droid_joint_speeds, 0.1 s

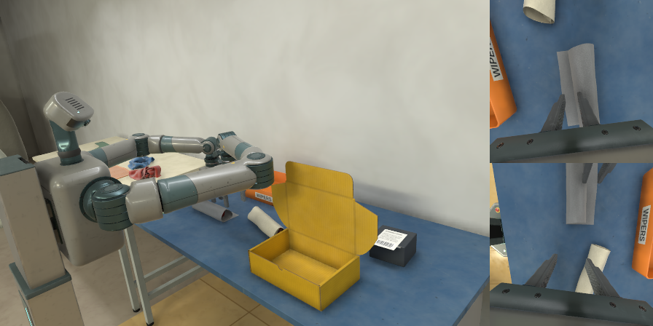R joints 91 23 -86 95 -89 94 -8, 616 -67 127, 0 0 -100, 99 -16 0, 70. L joints 89 28 -93 85 89 -86 -33, 677 148 62, -1 0 -100, -100 1 1, 30. Torso joints 622. Base. Camera -249 -1208 751, 61 73 -31, 74 -66 -11

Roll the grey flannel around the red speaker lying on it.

[-0.02, 0.00, -0.01, 0.01, -0.02, -0.02, 0.00, 0.45, 0.02, 0.00, 0.09, -0.03, 0.00, -0.09, -0.03, 0.76, 0.014, 0.000, 0.000, 0.00]
